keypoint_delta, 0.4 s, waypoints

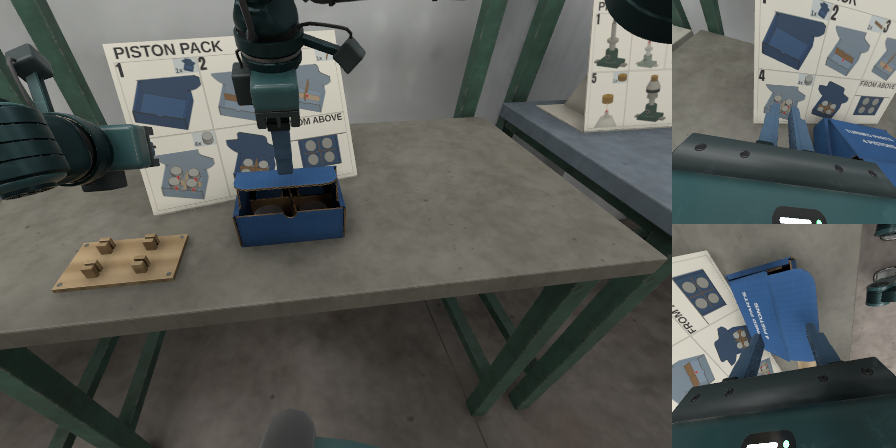R -73 199 396, -4 98 21, 15 22 -96, 58. L -283 205 406, -12 44 89, 99 -1 14, 14. Base. Head -7 40. Camera 1192, 0 65 76, 100 0 0

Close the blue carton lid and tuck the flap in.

R498497522505520458506492455 L500500500 E501500
